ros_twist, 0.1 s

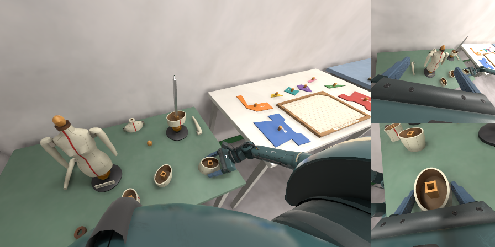R 403 -269 737, 24 75 -61, 95 -31 0, 86. L 333 410 1234, 77 -45 -44, -47 -88 8, 110. Base. Head -21 45. Camera 105 -29 1401, 66 -25 -71, -36 -93 0

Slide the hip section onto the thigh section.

right_twist: {linear: {x: 0.000, y: 0.000, z: 0.000}, angular: {x: 0.00, y: 0.00, z: 0.00}}
right_gripper: {position: 0.068}
left_twist: {linear: {x: 0.000, y: 0.000, z: 0.000}, angular: {x: 0.00, y: 0.00, z: 0.00}}
left_gripper: {position: 0.110}
cmd_vel: {linear: {x: 0.000, y: 0.000}, angular: {z: 0.00}}
head: {pan: 0.00, tilt: 0.00}
